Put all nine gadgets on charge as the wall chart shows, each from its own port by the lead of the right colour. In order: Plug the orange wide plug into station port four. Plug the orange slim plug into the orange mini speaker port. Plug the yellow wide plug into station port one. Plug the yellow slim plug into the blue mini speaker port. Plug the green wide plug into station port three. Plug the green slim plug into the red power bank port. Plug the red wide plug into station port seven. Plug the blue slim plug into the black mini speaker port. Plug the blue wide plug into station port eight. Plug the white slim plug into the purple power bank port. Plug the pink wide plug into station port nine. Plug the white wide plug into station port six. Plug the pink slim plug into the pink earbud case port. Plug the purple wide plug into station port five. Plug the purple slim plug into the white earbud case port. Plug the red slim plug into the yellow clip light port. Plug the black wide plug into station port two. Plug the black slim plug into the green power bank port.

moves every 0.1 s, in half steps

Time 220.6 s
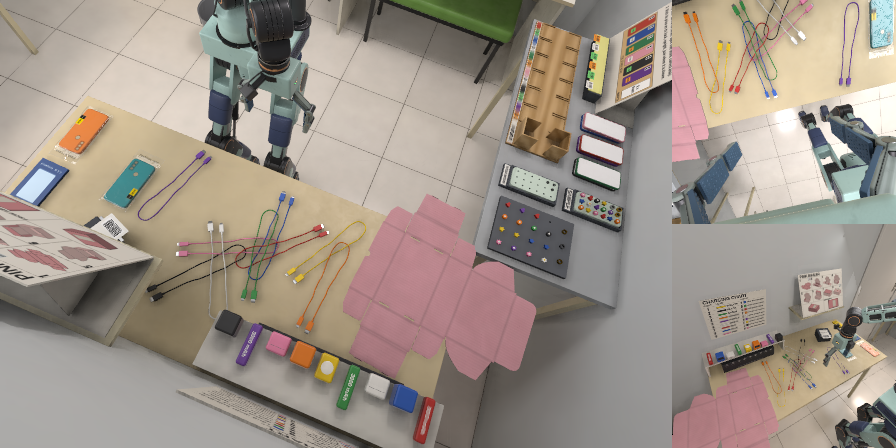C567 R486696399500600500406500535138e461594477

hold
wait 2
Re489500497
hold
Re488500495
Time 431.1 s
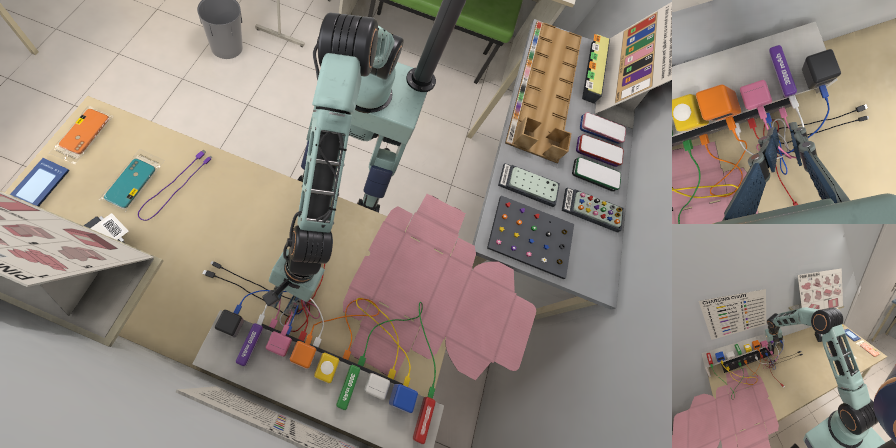C567 R492732295480596479412492547021e519620384

R438498605500558500500
R441502601499570498500
R443500598499574498500
R441500599500576500500
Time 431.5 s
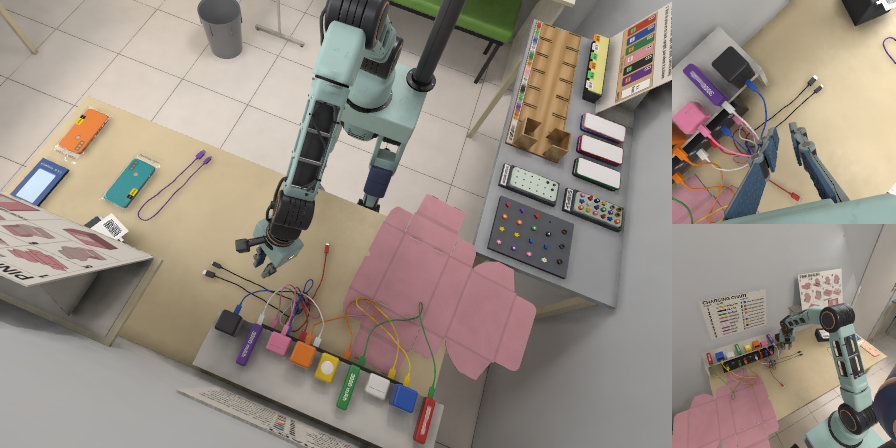C567 R479732317474596489444494583021e522612391

R440502600498576501500
R442500596498574501500
R441500599499574503500
R443502598501574502500e488498507
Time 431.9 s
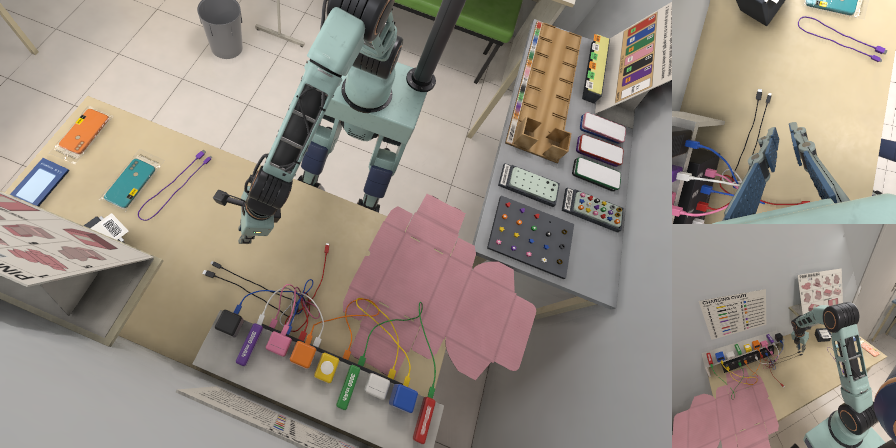C567 R466732339471596504498496600021e523610393

R443500598498576501500
R442500600499576503500
R442500600501574502500
R444502595501572502500
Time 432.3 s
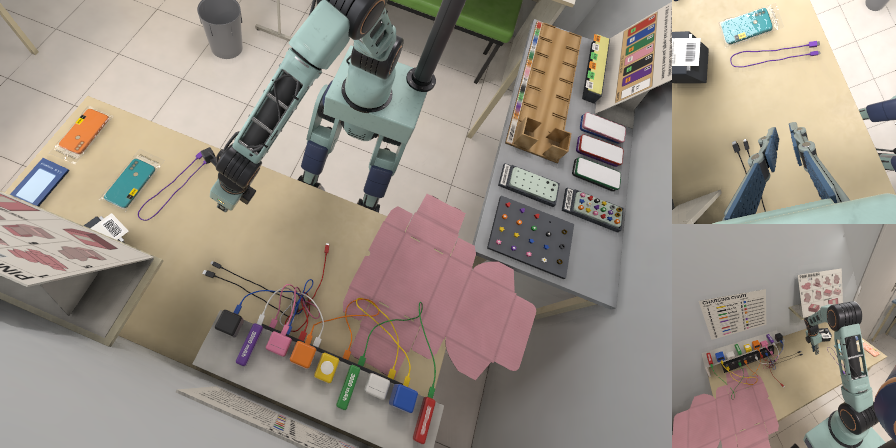C567 R453732360477596518553497585021e519611395

R443502598501574502500
R444502599501576502500
R442500600502576503500
R443500598502574503500
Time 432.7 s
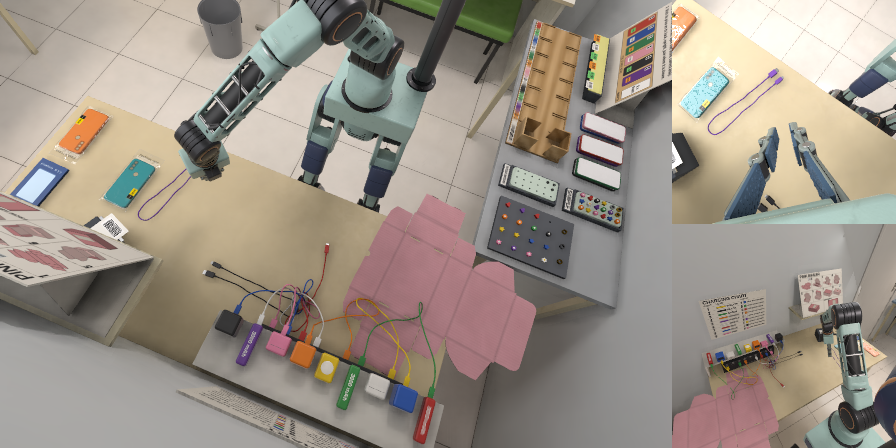C567 R440732381490595529590497543021e511614395

R443500598502574503500
R443502598502572503500
R445508597503574501500e430540519
R447520593503574501500
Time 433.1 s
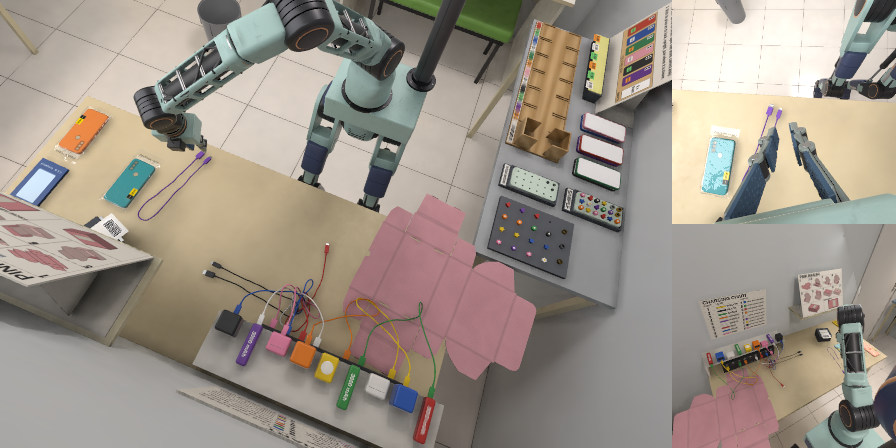C567 R428733402506595531599498488021e497622397

R452544581504570502500
R468580556503560501500
R481604532501548502500
R491606512501530502500
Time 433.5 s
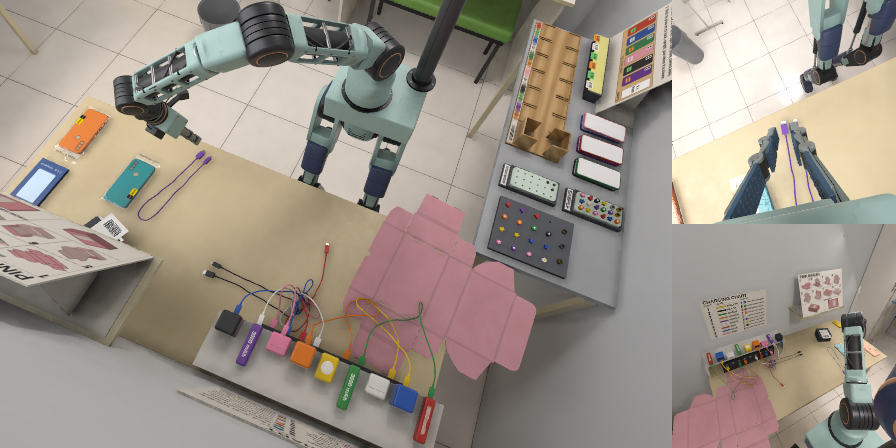C567 R420749415520594527583498444021e481638399

R498588501501512502500
R501562497
R500540500499500503500
R500520500
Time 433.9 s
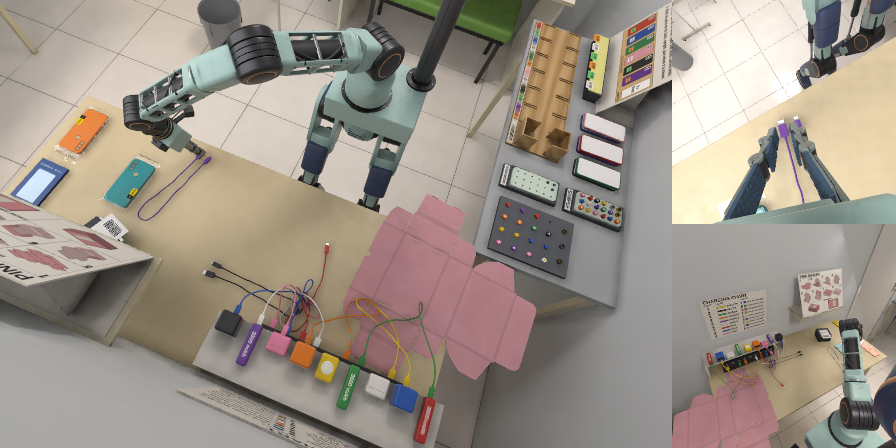C567 R419763415522594526579499439021e477647398

R500510500
hold
hold
hold
R500502500
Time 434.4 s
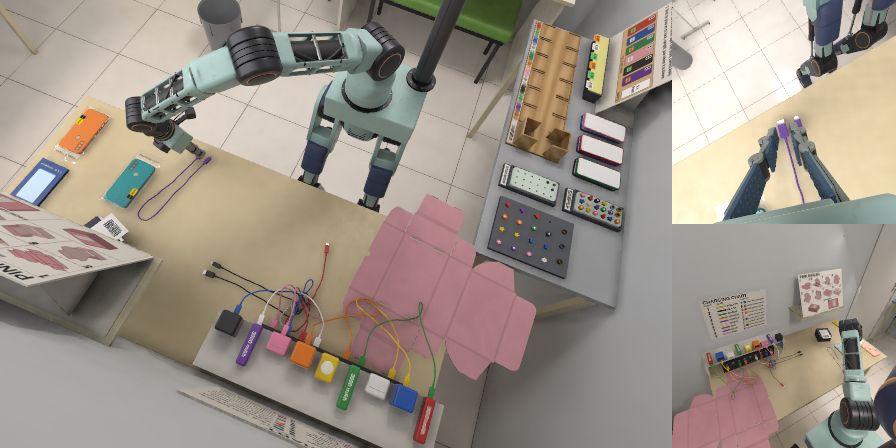C567 R420764415521594526579499439021e476647398

R497504499
R497508499500498500500
R496508500
R497508502503498501500
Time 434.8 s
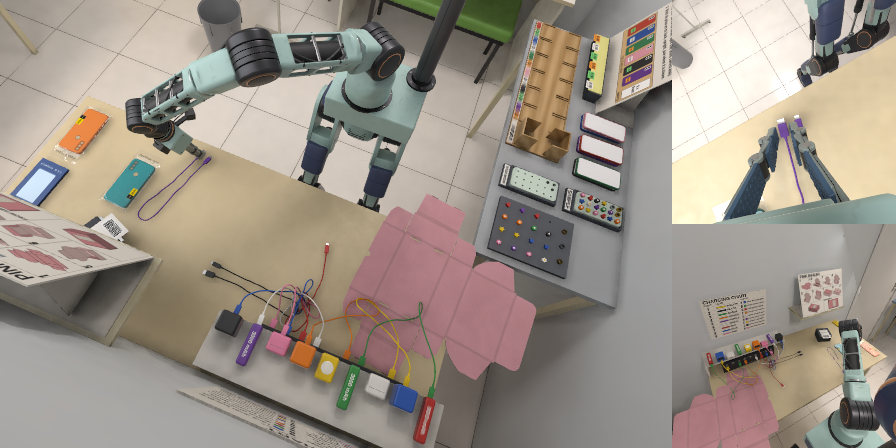C567 R419766415521594526580499440021e476649398

R497508502
R497510499500498500500
R497510499
R500510500
